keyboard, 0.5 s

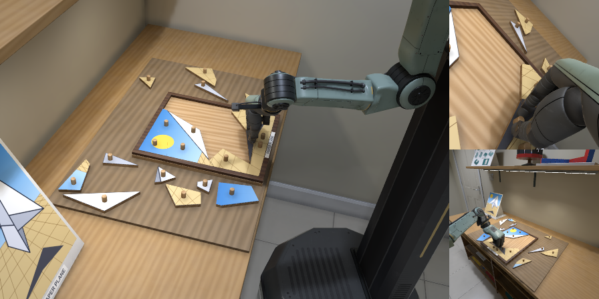R 148 845 1082, 0 100 0, -10 0 100, 0, tips 20 42 149, 21 69 150, 8 52 81, -13 50 72. Base. Camera 895, 5 64 77, 100 -8 0

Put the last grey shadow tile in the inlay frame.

> r1 z4 thumb 0 -11 3 index -2 11 2
